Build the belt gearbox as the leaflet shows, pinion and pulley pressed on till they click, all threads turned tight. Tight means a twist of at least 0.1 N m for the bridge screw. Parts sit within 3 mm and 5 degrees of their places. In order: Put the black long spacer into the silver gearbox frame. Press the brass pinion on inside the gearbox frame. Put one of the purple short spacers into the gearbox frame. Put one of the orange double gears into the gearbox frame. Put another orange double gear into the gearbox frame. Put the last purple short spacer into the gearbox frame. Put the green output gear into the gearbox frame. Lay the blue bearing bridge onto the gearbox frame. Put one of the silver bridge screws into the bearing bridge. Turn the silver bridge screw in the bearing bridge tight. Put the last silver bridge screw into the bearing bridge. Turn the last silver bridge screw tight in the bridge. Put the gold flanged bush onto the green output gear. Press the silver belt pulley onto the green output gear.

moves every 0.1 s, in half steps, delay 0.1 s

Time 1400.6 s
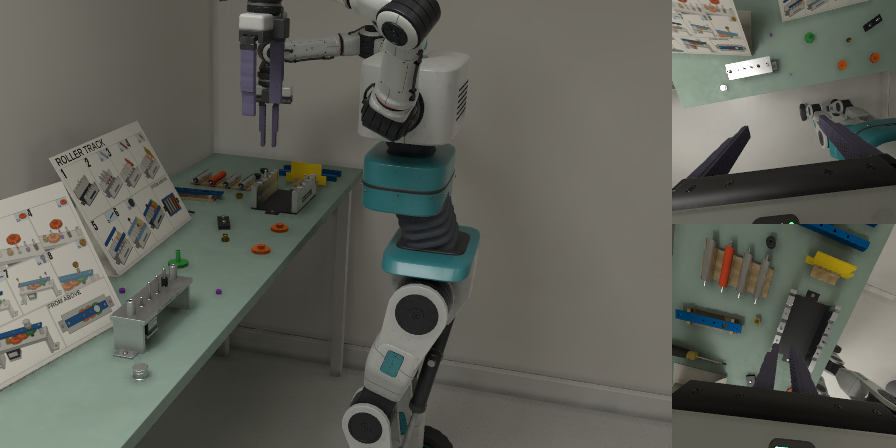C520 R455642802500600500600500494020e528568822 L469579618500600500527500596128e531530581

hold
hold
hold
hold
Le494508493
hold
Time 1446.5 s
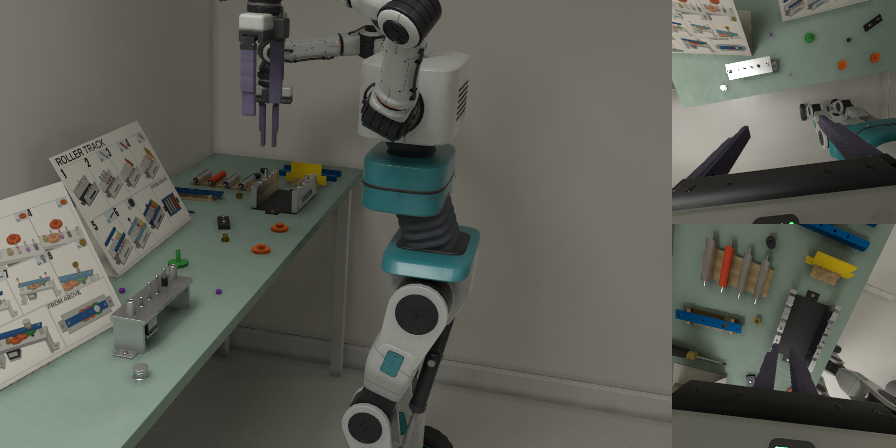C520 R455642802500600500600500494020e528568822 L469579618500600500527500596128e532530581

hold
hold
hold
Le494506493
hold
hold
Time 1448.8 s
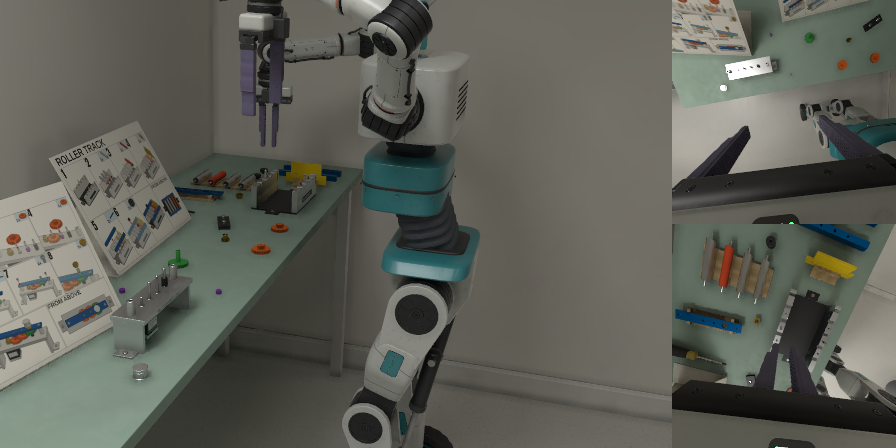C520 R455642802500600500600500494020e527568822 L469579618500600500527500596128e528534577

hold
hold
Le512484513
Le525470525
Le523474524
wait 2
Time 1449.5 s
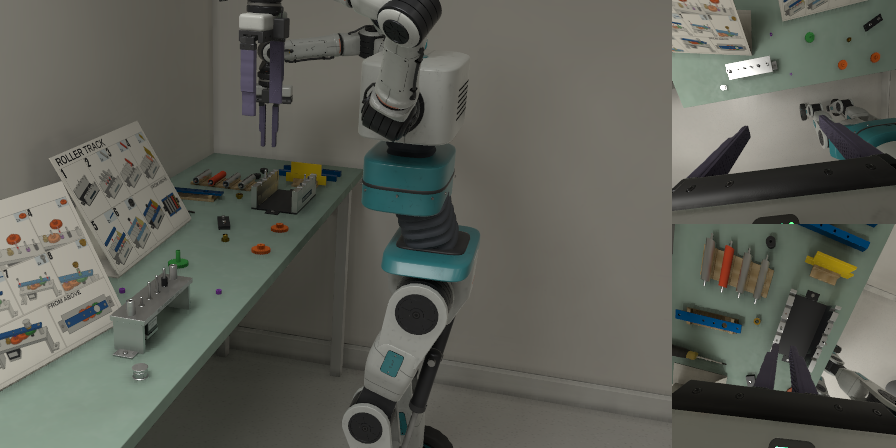C520 R455643802500600500600500494020e527568822 L469579618500600500527500596128e532530581

hold
hold
hold
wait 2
Le494508493
hold
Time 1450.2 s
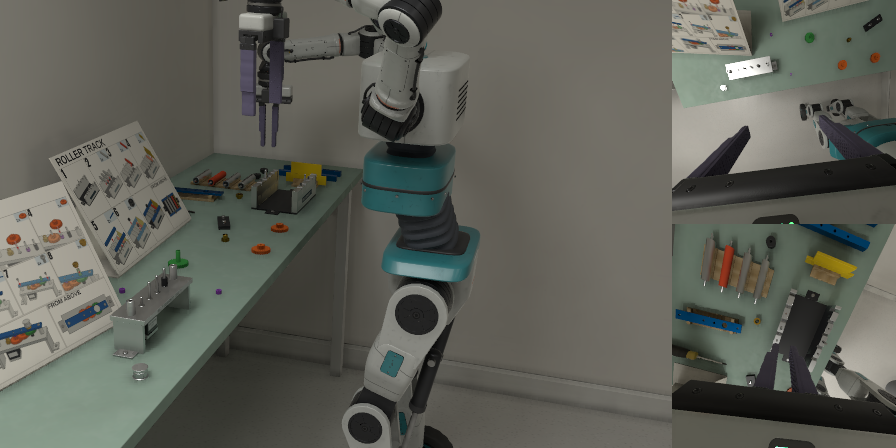C520 R455642802500600500600500494020e528568822 L469579618500600500527500596128e532529581

hold
hold
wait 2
Le494506493
hold
hold
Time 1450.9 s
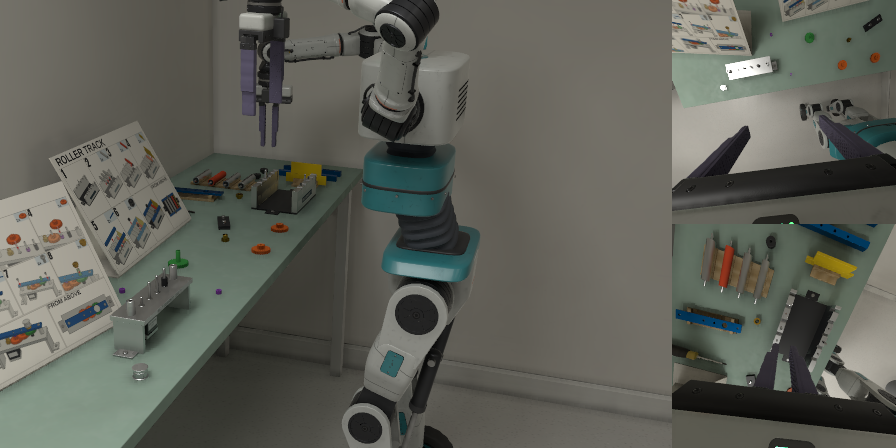C520 R455642802500600500600500494020e528568822 L469578618500600500527500596128e531531580

hold
hold
Le495506496
hold
Le494506493
hold
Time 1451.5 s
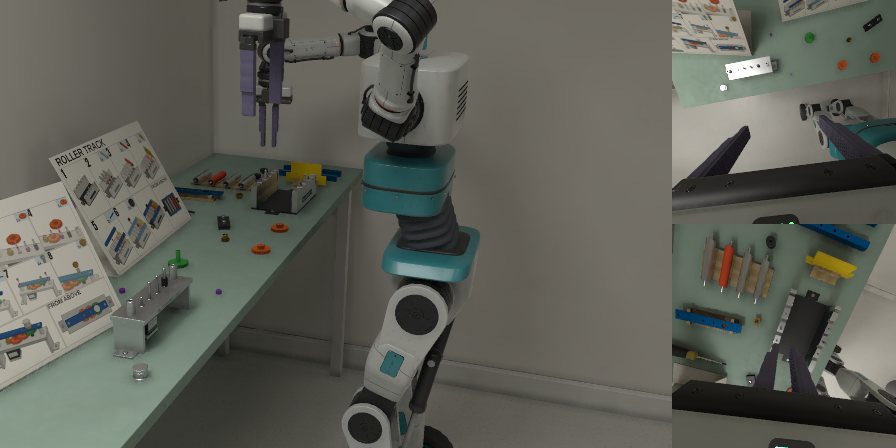C520 R455642802500600500600500494020e528568822 L468579617500600500527500596128e530532579

hold
hold
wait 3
Le493508495
hold
hold
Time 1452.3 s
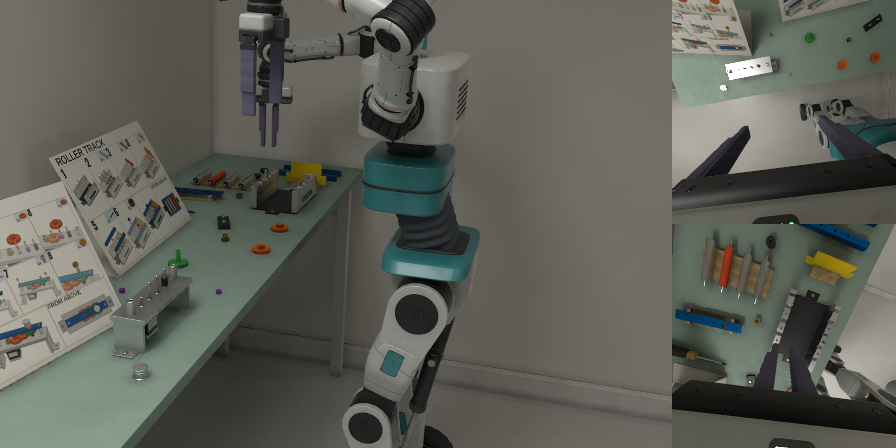C520 R455643802500600500600500494020e527568822 L469579618500600500527500596128e529533578

hold
hold
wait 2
Le493506495
hold
hold
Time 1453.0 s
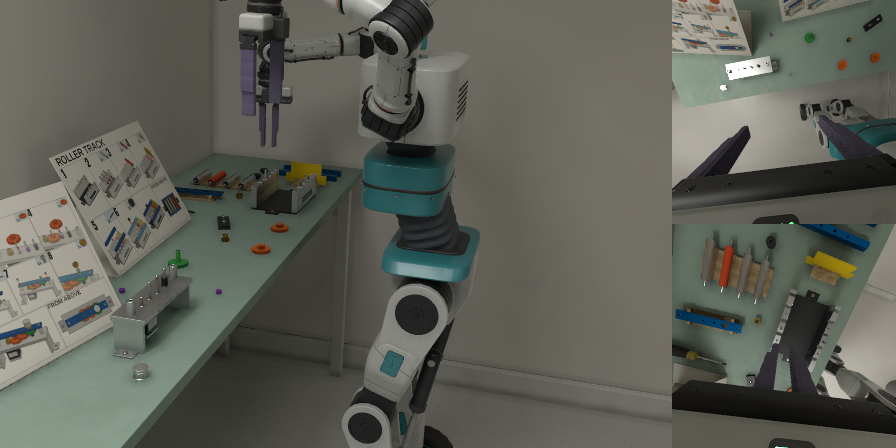C520 R455642802500600500600500494020e528568822 L469578618500600500527500596128e528534577

hold
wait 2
Le515484512
Le527470525
Le525472525
hold
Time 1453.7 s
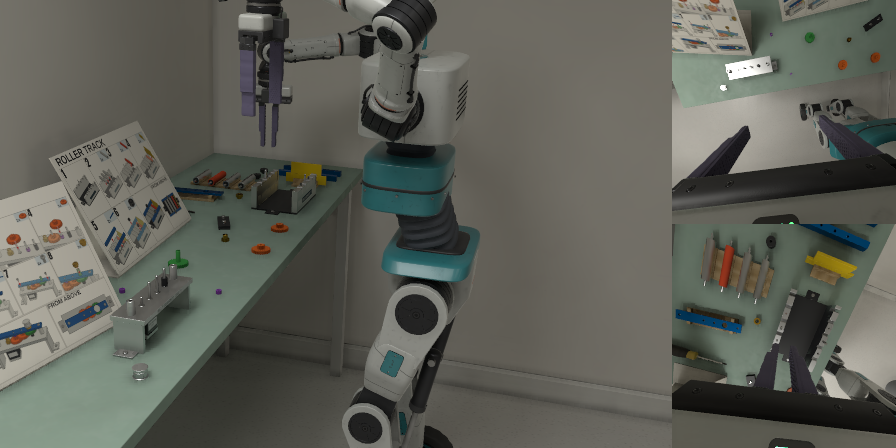C520 R455642802500600500600500494020e527568822 L469579617500600500527500596128e530531580

hold
hold
hold
hold
hold
hold
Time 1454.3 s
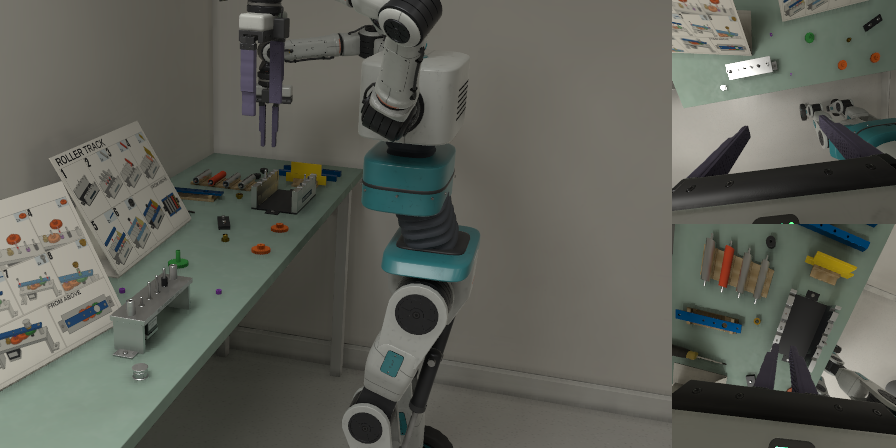C520 R455642802500600500600500494020e527568822 L469579618500600500527500596128e532529581

Le492508493
hold
hold
hold
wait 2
Le496506494
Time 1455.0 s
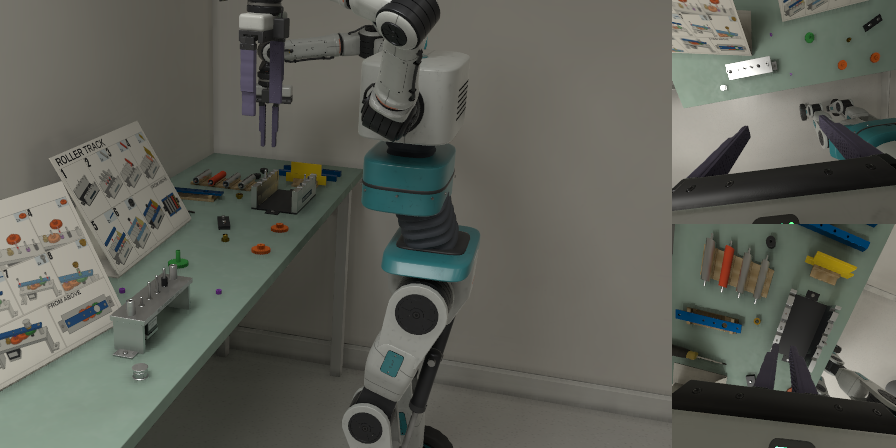C520 R455642802500600500600500494020e527568822 L468579618500600500527500596128e531530580

hold
hold
hold
Le494508493
hold
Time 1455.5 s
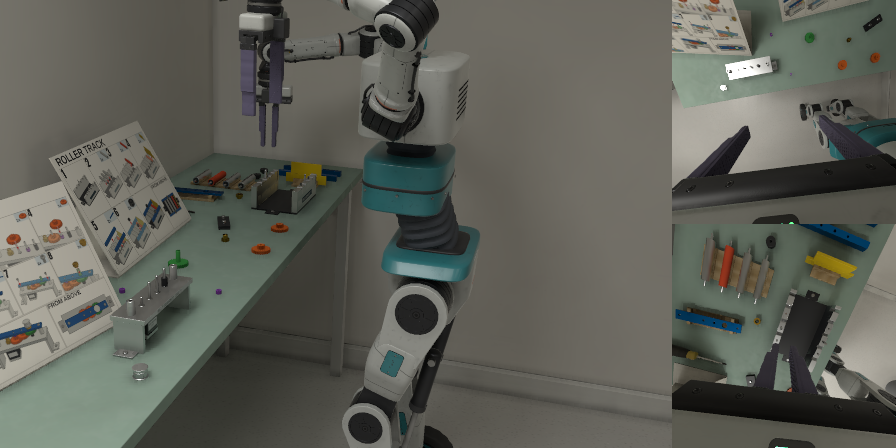C520 R455642802500600500600500494020e527568822 L469579618500600500527500596128e530531580

hold
hold
hold
Le493506495
hold
hold
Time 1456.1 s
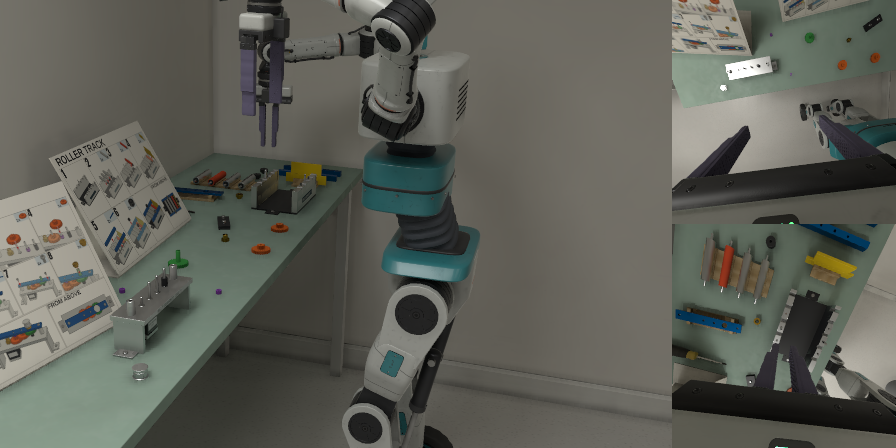C520 R455642802500600500600500494020e527568822 L468579618500600500527500596128e529533578

hold
Le495506496
hold
hold
Le495504496
hold
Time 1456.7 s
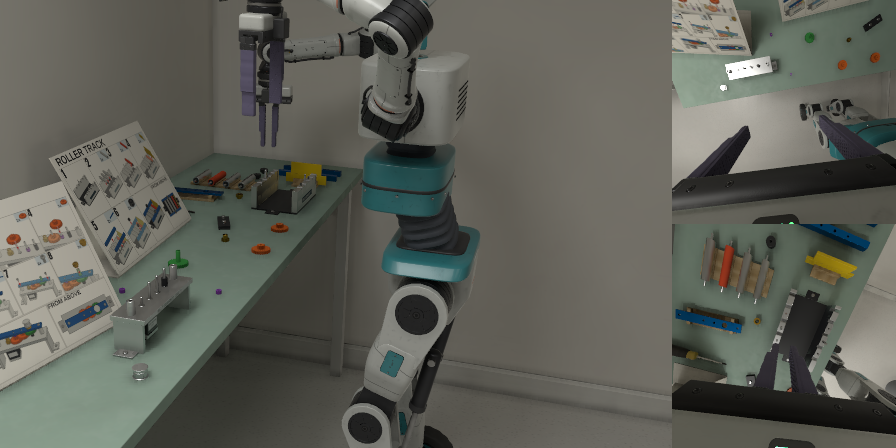C520 R455642802500600500600500494020e528568822 L468579617500600500527500596128e528534578

hold
hold
hold
hold
Le513486511
Le525472525
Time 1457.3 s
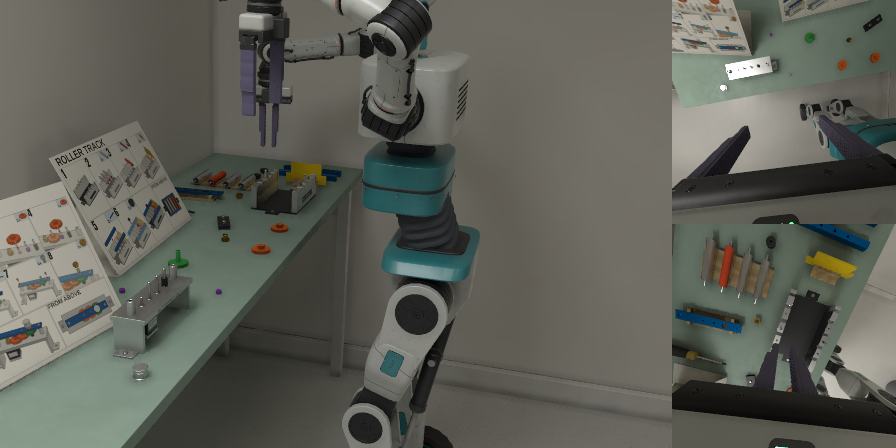C520 R455642802500600500600500494020e527568822 L468579618500600500527500596128e528534577

Le525472525
hold
hold
hold
hold
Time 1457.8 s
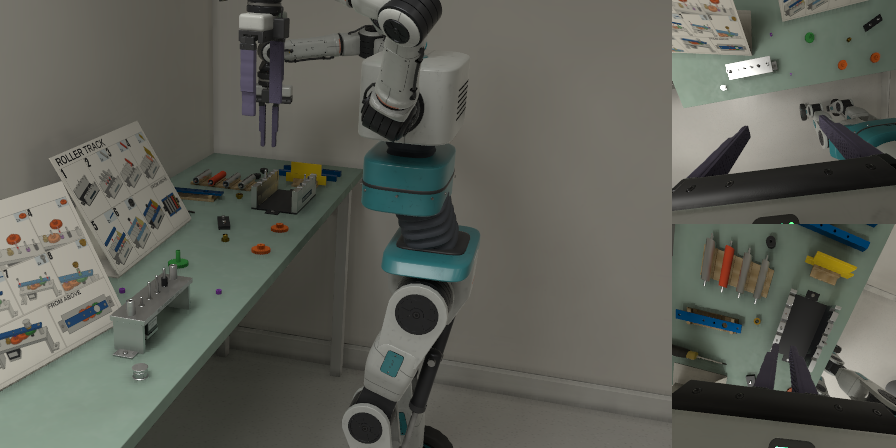C520 R455642802500600500600500494020e528568822 L468579617500600500527500596128e532529581

hold
Le494506493
hold
hold
hold
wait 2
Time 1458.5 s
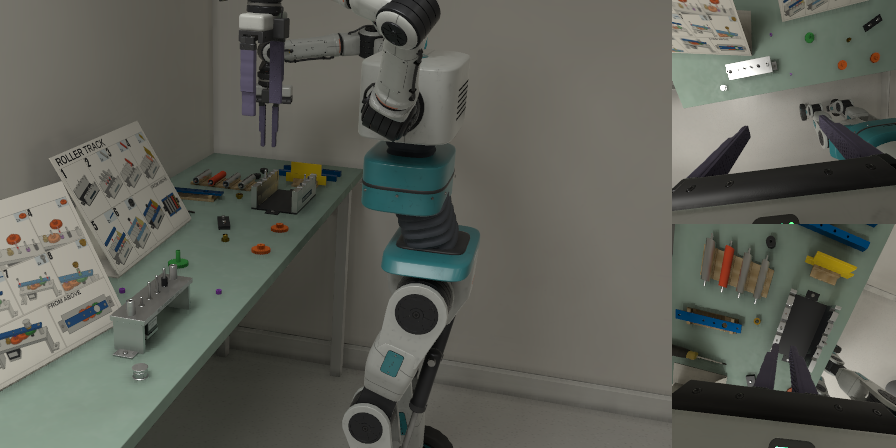C520 R455642802500600500600500494020e527568822 L469579618500600500527500596128e531530580

Le493508495
hold
hold
hold
hold
Le496504494
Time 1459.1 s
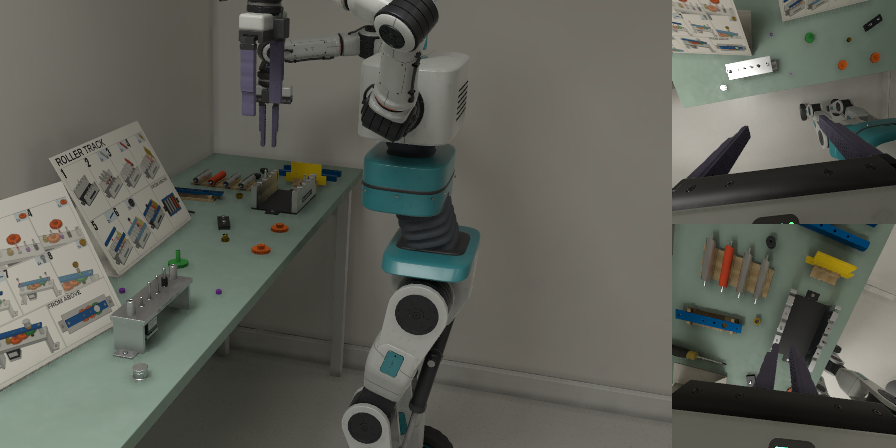C520 R455642802500600500600500494020e528568822 L469579618500600500527500596128e530531580

hold
Le494508493
hold
hold
hold
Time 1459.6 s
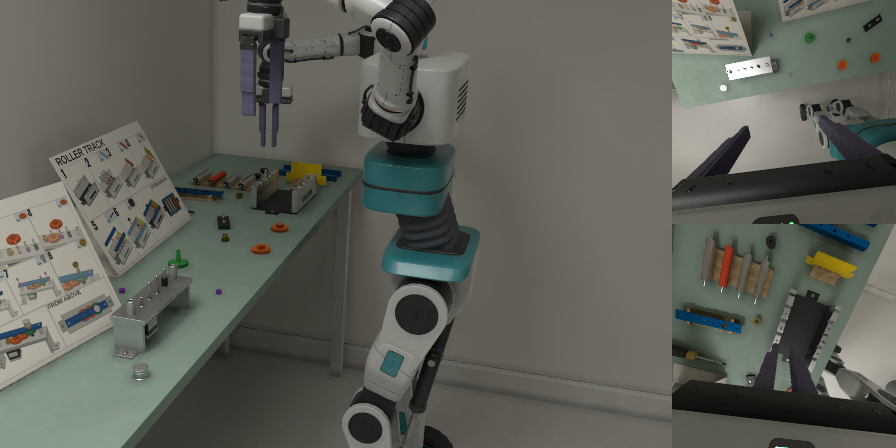C520 R455643802500600500600500494020e527568822 L468579618500600500527500596128e529533578

hold
Le495504496
hold
hold
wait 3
Le493508495
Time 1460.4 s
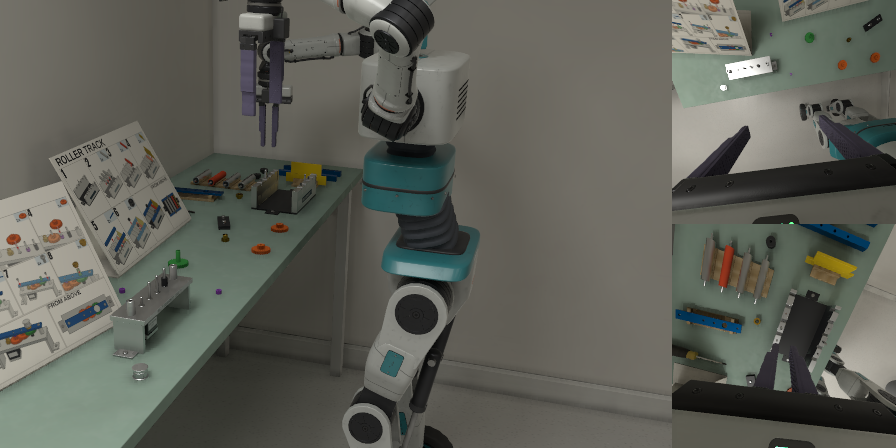C520 R455642802500600500600500494020e527568822 L469579618500600500527500596128e529533578

hold
hold
hold
hold
hold
Le509488510
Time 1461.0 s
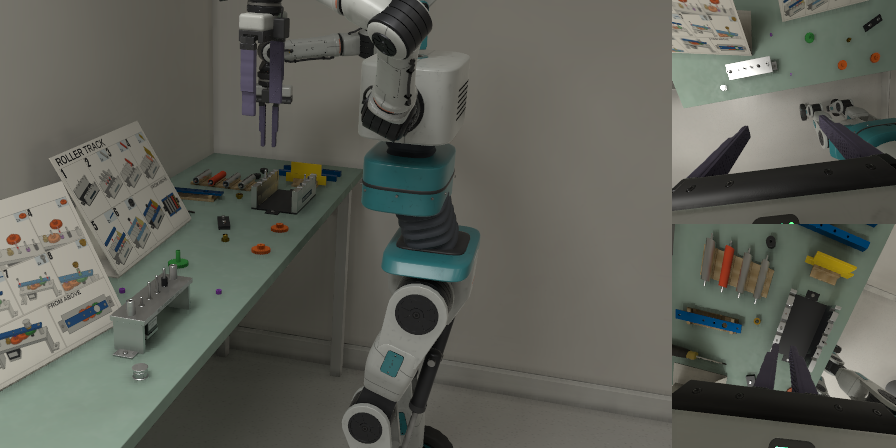C520 R455642802500600500600500494020e528568822 L468579618500600500527500596128e528534577

Le522474521
Le525472525
hold
hold
hold
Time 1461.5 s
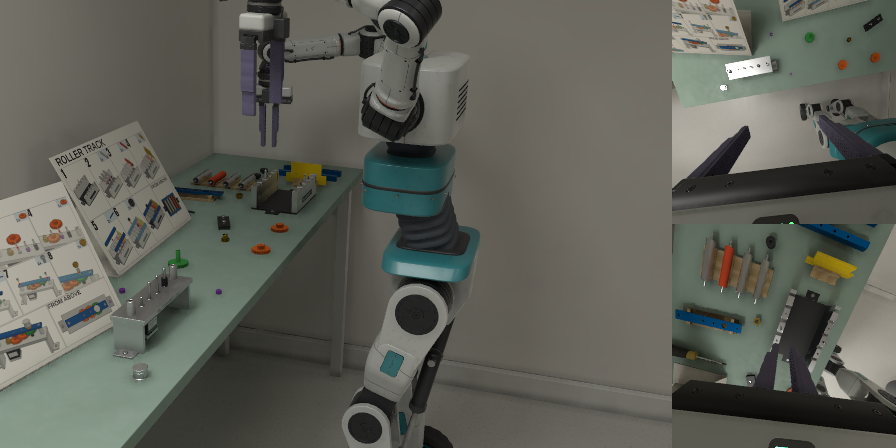C520 R455642802500600500600500494020e528568822 L469579618500600500527500596128e532530581

hold
hold
Le496506494
hold
hold
hold
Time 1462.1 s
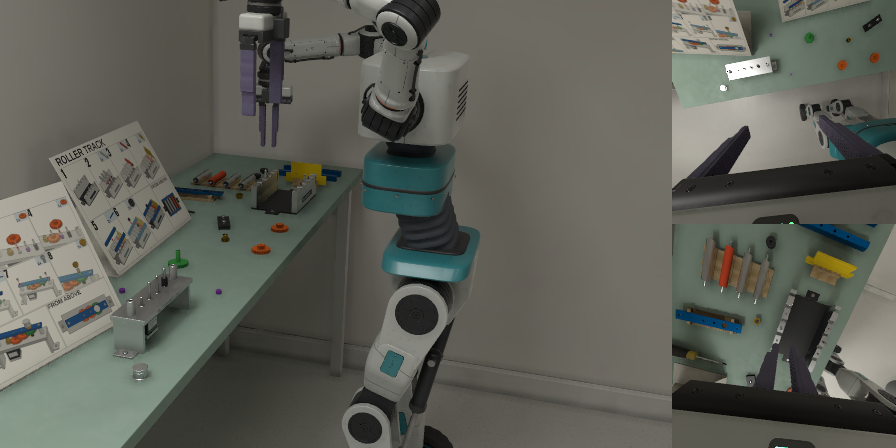C520 R455642802500600500600500494020e528568822 L468579618500600500527500596128e531530580

hold
hold
Le492508493
hold
hold
hold
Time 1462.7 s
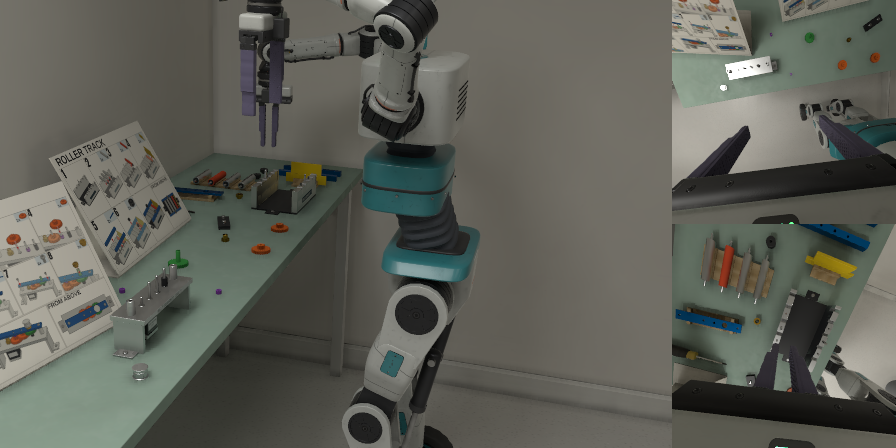C520 R455642802500600500600500494020e528568822 L469579618500600500527500596128e530531580

hold
hold
Le492508493
hold
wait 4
Le493508495
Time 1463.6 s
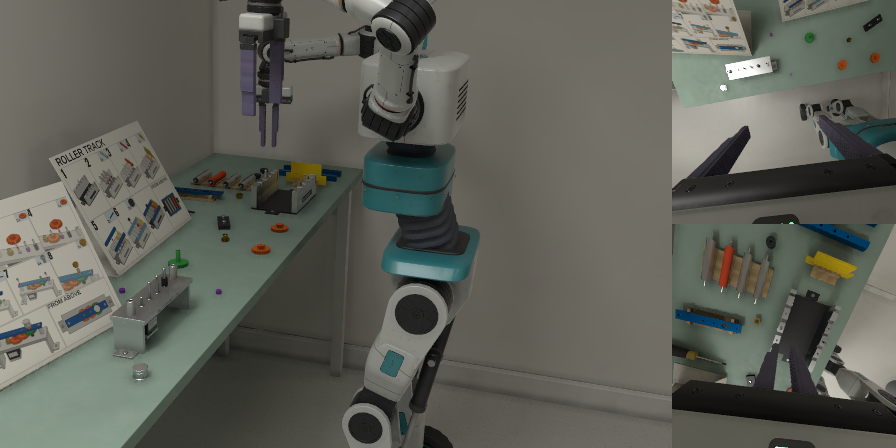C520 R455642802500600500600500494020e527568822 L468579618500600500527500596128e529532579

hold
hold
hold
hold
hold
Le496506494
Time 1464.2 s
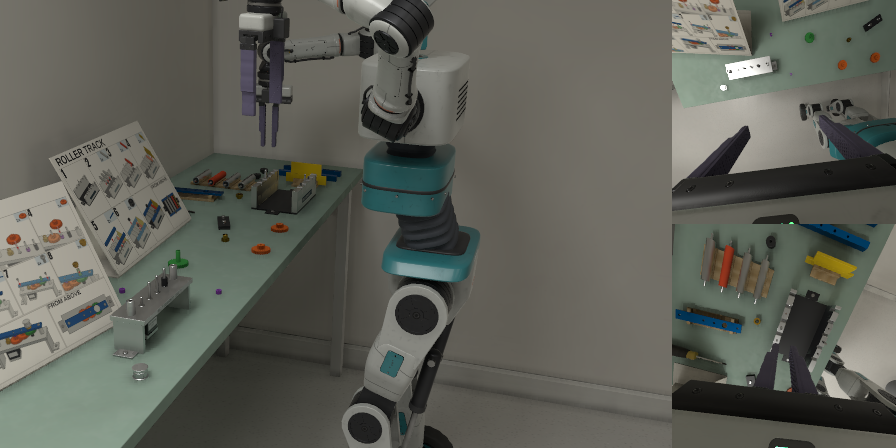C520 R455642802500600500600500494020e528568822 L469579618500600500527500596128e528533578

hold
hold
hold
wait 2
Le514482514
Le527468525
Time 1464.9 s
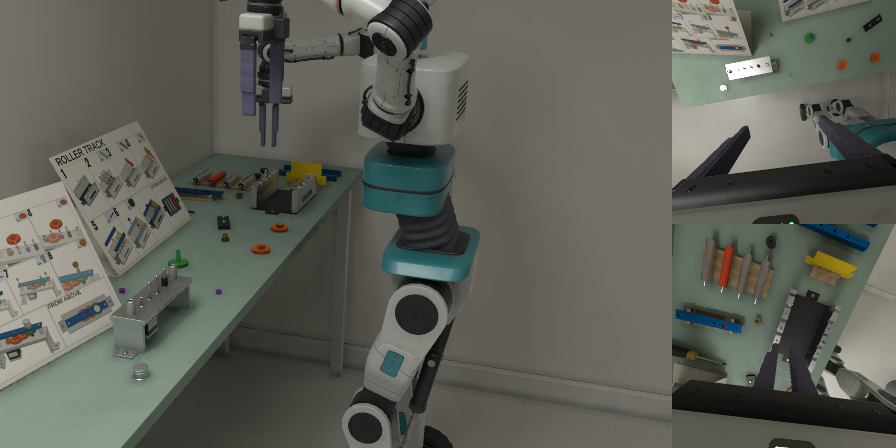C520 R455642802500600500600500494020e527568822 L469579618500600500527500596128e528534577

Le523474524
hold
hold
hold
hold
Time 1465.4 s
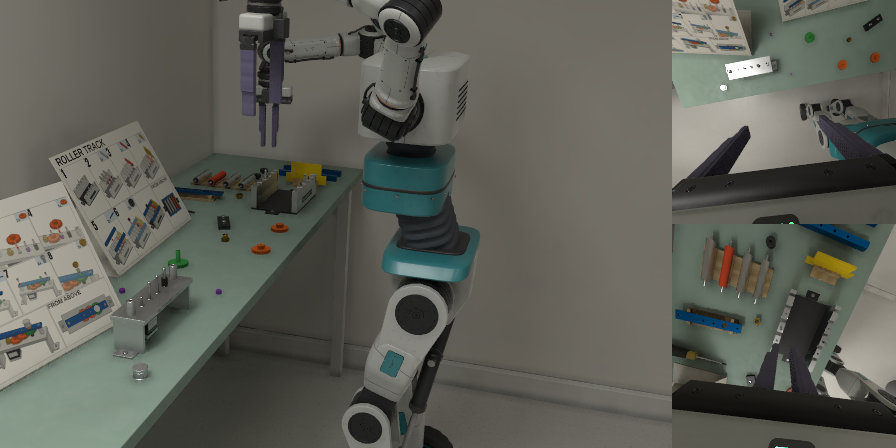C520 R455642802500600500600500494020e528568822 L468579618500600500527500596128e532529582

hold
hold
Le496506494
hold
hold
hold
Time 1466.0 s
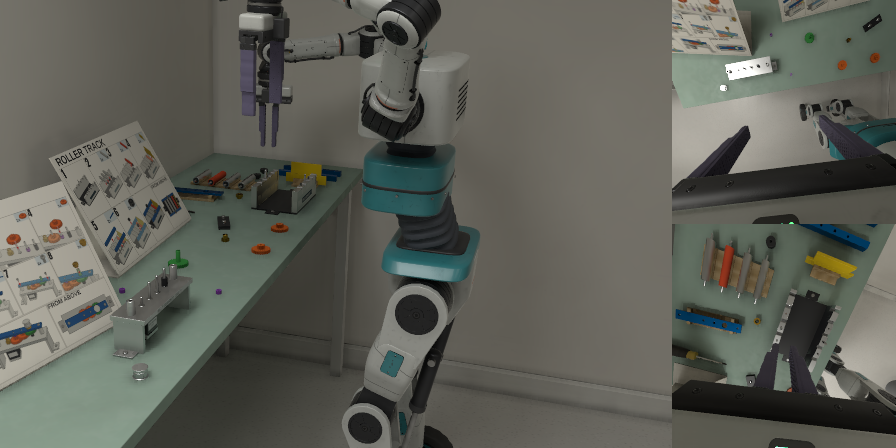C520 R455642802500600500600500494020e528568822 L468579618500600500527500596128e531530581

hold
Le494506493
hold
Le494508493
hold
hold
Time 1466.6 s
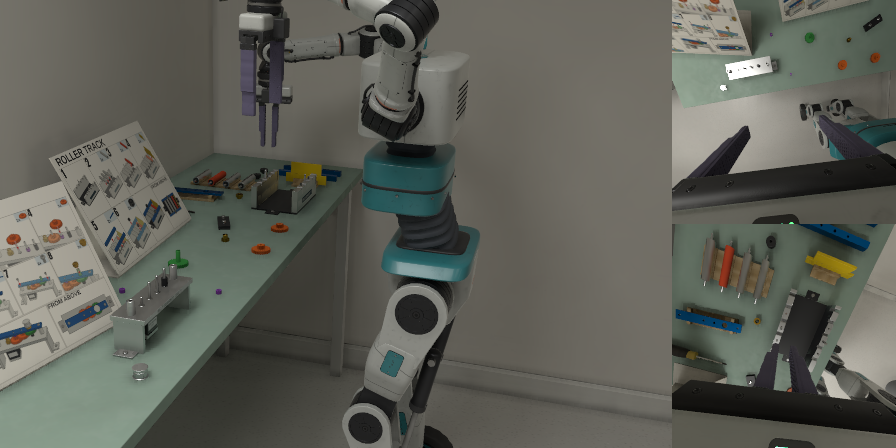C520 R455642802500600500600500494020e527568822 L469579618500600500527500596128e530531579

hold
hold
hold
Le494508493
hold
hold
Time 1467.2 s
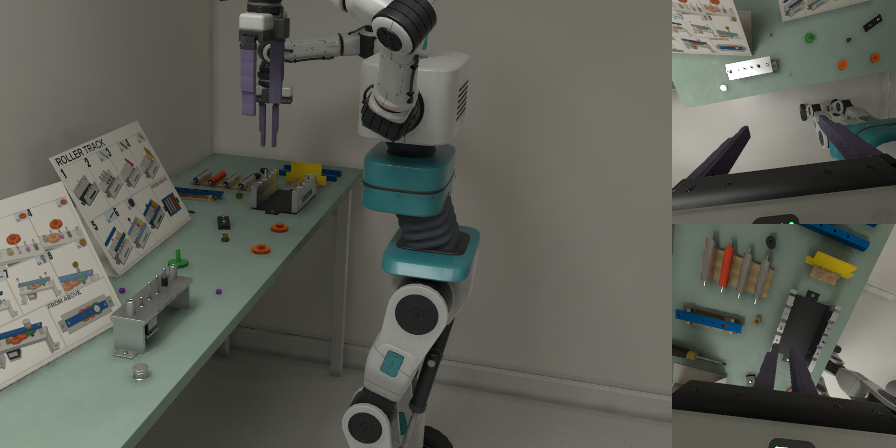C520 R455642802500600500600500494020e528568822 L468579618500600500527500596128e529532579

hold
hold
Le493506495
hold
hold
hold
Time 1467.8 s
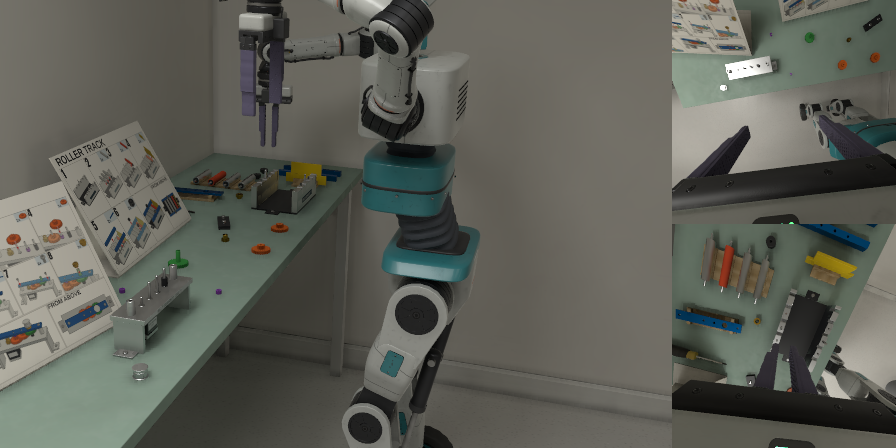C520 R455642802500600500600500494020e528568822 L469579618500600500527500596128e528533578

hold
hold
Le493506495
hold
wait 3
Le514484514
